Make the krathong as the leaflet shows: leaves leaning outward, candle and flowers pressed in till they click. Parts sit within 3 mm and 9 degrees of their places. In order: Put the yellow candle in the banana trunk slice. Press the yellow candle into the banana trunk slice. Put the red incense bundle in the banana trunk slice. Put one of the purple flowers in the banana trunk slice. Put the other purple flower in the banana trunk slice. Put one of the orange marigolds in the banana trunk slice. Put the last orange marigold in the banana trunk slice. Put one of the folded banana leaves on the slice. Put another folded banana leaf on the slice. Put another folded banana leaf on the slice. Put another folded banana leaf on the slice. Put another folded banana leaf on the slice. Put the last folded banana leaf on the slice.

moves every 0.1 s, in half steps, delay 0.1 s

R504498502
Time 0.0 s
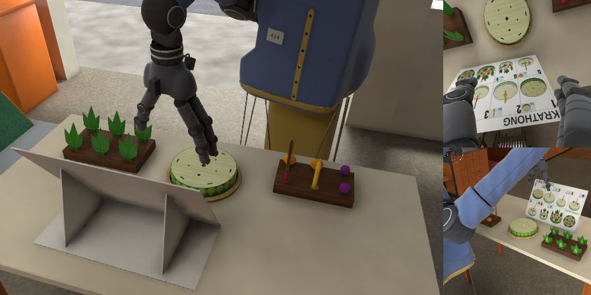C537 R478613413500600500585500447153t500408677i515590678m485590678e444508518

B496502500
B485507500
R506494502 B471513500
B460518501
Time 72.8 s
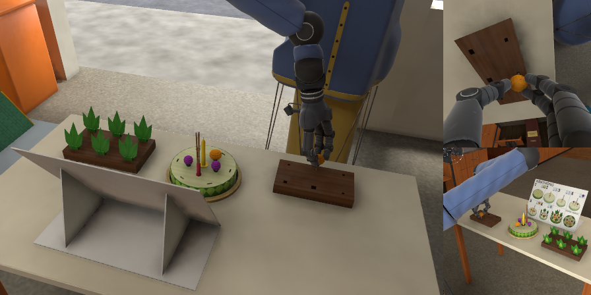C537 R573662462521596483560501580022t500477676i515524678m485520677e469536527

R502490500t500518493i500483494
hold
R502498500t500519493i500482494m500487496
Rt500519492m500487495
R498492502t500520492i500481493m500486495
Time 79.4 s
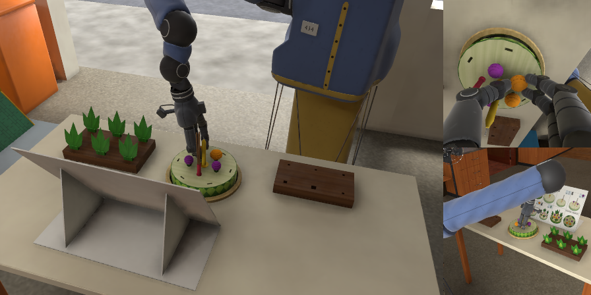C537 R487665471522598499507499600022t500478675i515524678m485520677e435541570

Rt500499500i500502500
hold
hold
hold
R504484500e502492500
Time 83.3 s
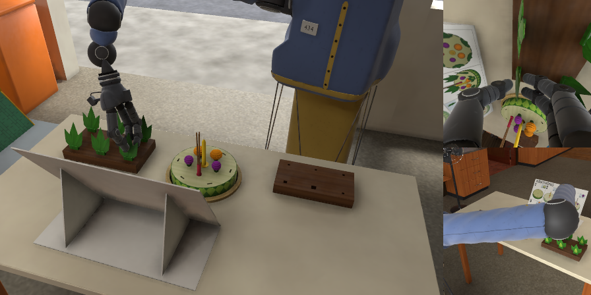C537 R435662472522591464527530592016t500481675i515520677m485519677e419558611

Rt500497501i500501501m500501501
Rt500498501i500501501
hold
Rt500503501i500497501m500497501
Ri500495500m500496500
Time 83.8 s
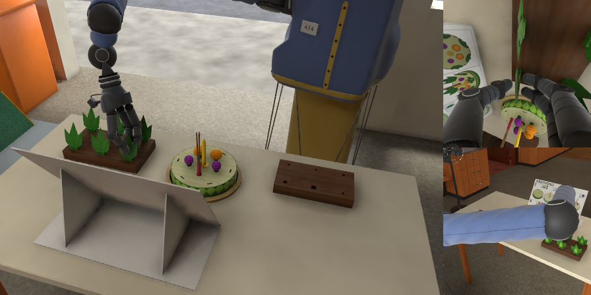C537 R435663472522591464527530592018t500479676i515520678m485519678e419559610

Rt500505500i500495500m500495500
Rt500505500i500494500m500494500
Rt500505500i500495500m500495500
Rt500505500i500494500m500495500
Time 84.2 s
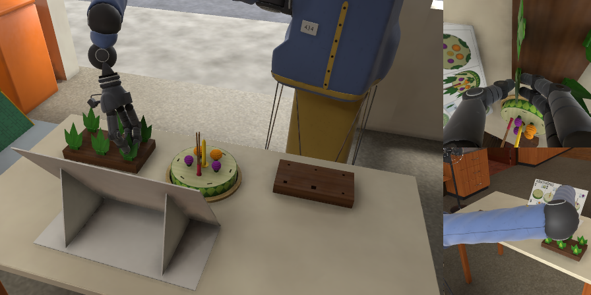C537 R435663472522591464527530592007t500485677i515514678m485514678e419559610

Rt500505500i500494500m500494500
Rt500504498i500496498m500496498
Rt500513493i500490495m500490495
Rt500521488i500484491m500485492
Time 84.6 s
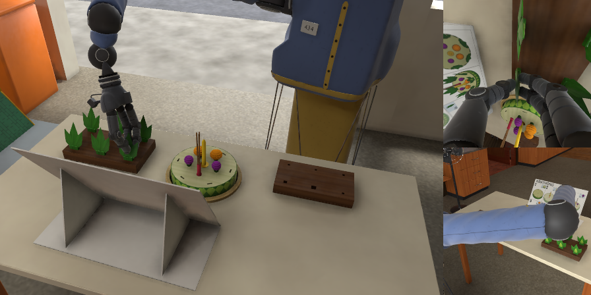C537 R435663472522591464527530592002t500487678i515511679m485511679e419559610

Rt500523488i500482491m500484492
R502488500i500481491
R502480500
R504472500
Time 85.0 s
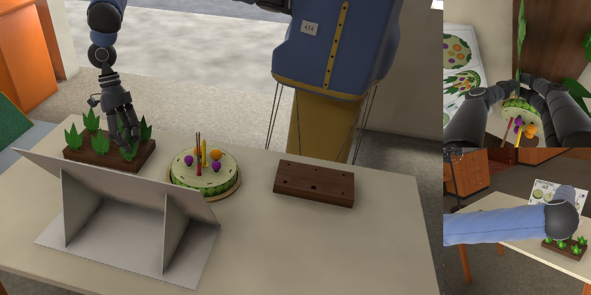C537 R435662472522591464527530592000t500489676i515511678m485509677e419558610

R504468502
R502466502
R502470500
R502482500t500517492i500485493m500488495
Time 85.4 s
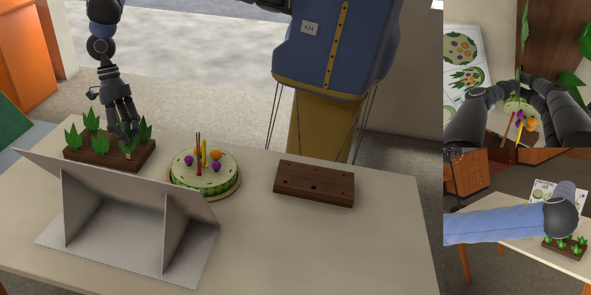C537 R435656472522591464527530592000t500489676i515511678m485509677e419556611

Rt500515493i500486494m500490496
hold
hold
R510484494500508500500
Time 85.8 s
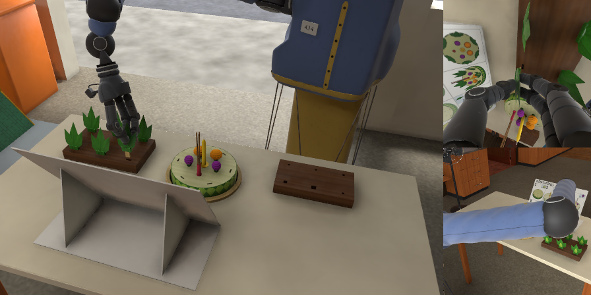C537 R435655472522591464527530592000t500489676i515511678m485509677e419556612

R520470488500516500500
R530466479500524500500e506484488
R533470475502532500500e506486482
R537470471502538500500t500516492m500489495e505490476
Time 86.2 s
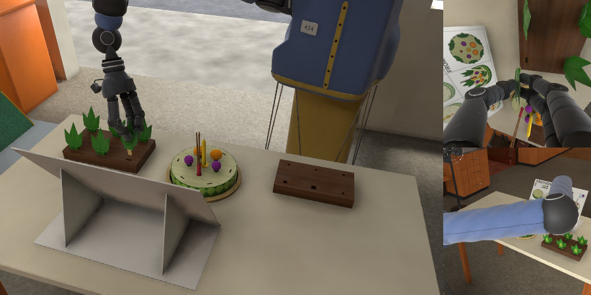C537 R439650469517591462539529587000t500489676i515511678m485509677e420554611

R537474471500538500500t500518491i500483493m500487494e507490472
R539476469500536500500t500521489i500482491m500485493
R539476469500536500500t500522489i500481491m500484493
R539478469502538500500
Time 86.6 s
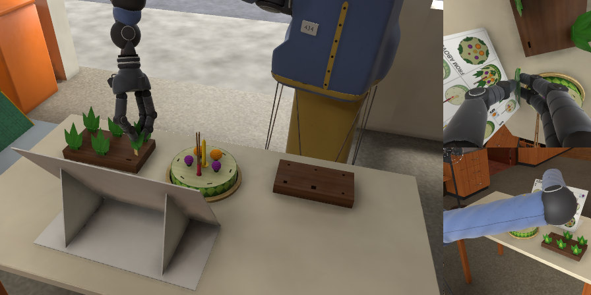C537 R446645462506591459562529573000t500489676i515511678m485509677e422550604

R539478469502538500500
R541478471500536500500
R541476473500536500500e523474445
R541476473500538500500
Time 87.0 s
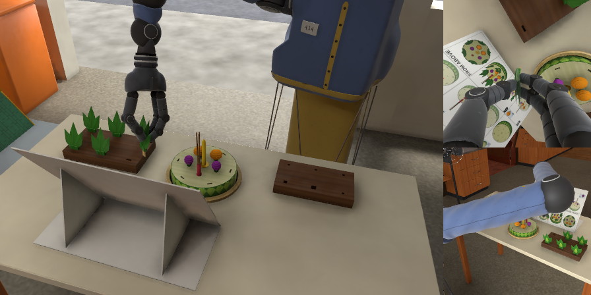C537 R453642456496591459578528556000t500489676i515511678m485509677e425546594

R543476471502538502500
R543480473502536500500
R543478473500536500500
R543478475500538500500e541472431
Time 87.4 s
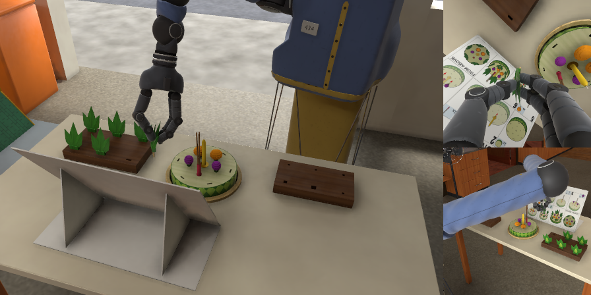C537 R461637450486591462591528532000t500489676i515511678m485509677e431540580

R545476475502538500500
R546476477502536500500e553464431
R546478479500536500500e563450435
R546476479500538500500e573440436
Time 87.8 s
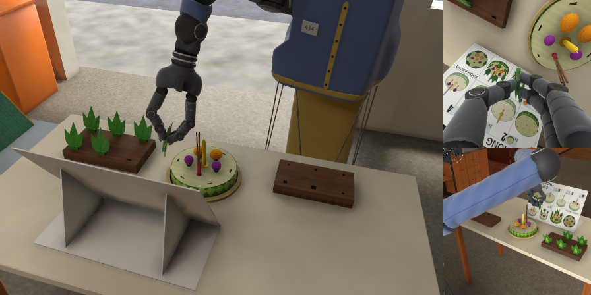C537 R471633444475592468596527503000t500489676i515511678m485509677e441532566

R548474479500538500500e581438436
R548476481502538500500e581444438
R548476485502538500500e583448442
R548478487500538500500e577462446
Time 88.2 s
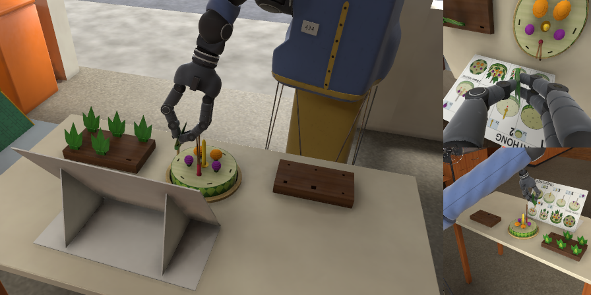C537 R480628440468592477593526475000t500489676i515511678m485509677e458519553

R550478491500536500500e575466452
R550480497500536500500e579462456
R550484501500538500500e581462458
R542504505502536500500e569480459
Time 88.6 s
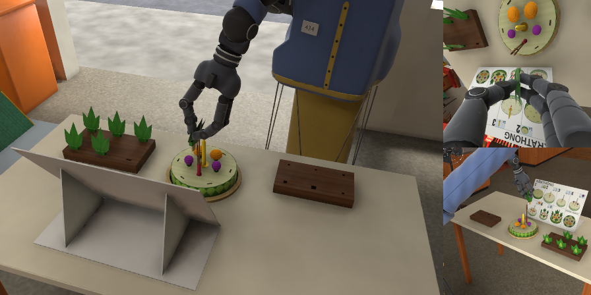C537 R489625438463592485585526453000t500489676i515511678m485509677e475509543

R534524505502536500500e547504457
R524540505500536498500e529528451
R516546502500536498500e531524455
R510546502500538500500e539518457
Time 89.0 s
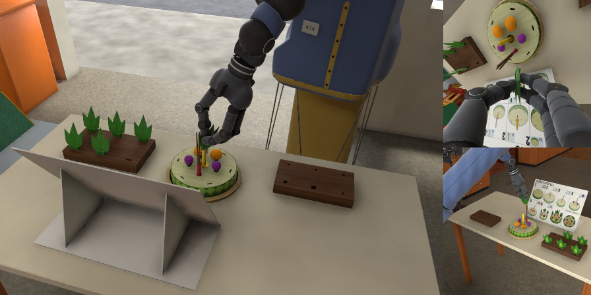C537 R496631439461592497566525430000t500489676i515511678m485509677e486508534

R510544502500536500500e529528455
R508546500500536500500e513544456
R506550500500536500500e507550458
R504552500500536500500t500521489i500480490m500485493e515540462
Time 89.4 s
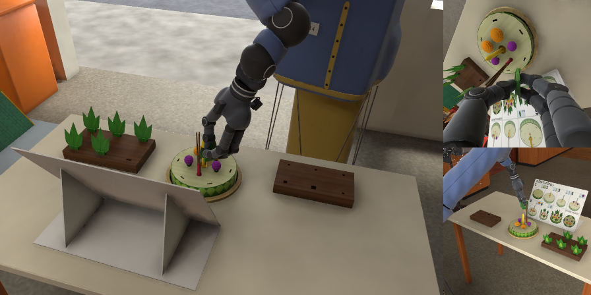C537 R497641439462592507545525414000t500489676i515511678m485509677e492513525

R504550500500532500500e523530465
R504538502500520500500e515524476
R504528502498508500500e504522484
R502512502498502500500t500516492i500484492m500489495
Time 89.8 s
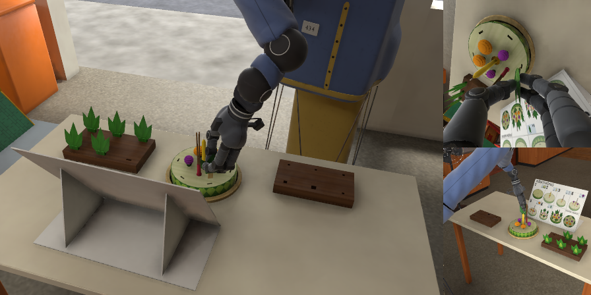C537 R497651440464592514528525407000t500489676i515511678m485509677e495519519

Rt500514494i500485494m500490496
R502498500
hold
hold
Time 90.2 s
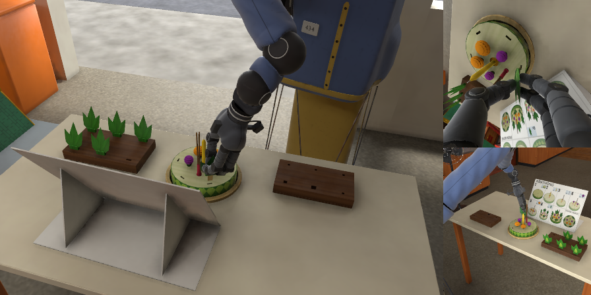C537 R497653440465592514527524407000t500489676i515511678m485509677e495520518

hold
hold
R502496502
hold
R502498502
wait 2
R502500502496502500500
R500502504494502500500
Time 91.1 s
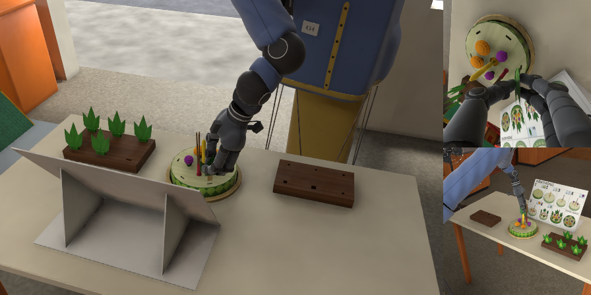C537 R497653440465592514527524407000t500489676i515511678m485509677e495521518

R500506504
R502508502
R502514500
R502516500
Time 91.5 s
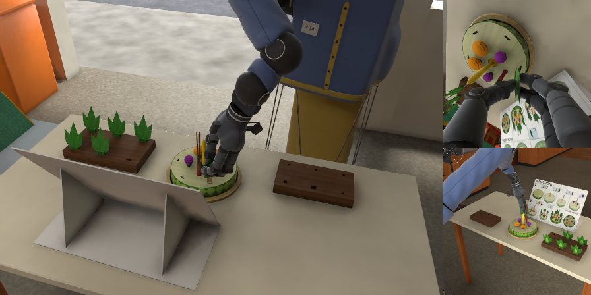C537 R497655440465593512526522406000t500489676i515511678m485509677e492521519

R502518502
R502516502
R502516502
R504516500
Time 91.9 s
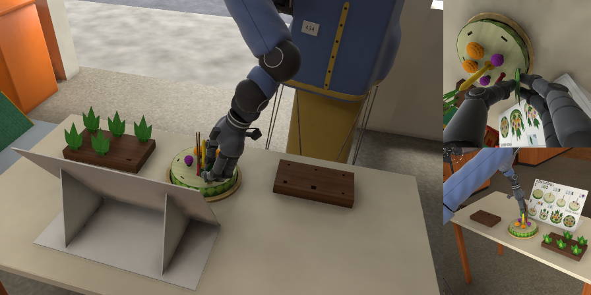C537 R497659440465593512526522406000t500489676i515511678m485509678e492524518

R504510500
hold
R502500502t500517492i500483492m500488495
Rt500519490i500481491m500487494
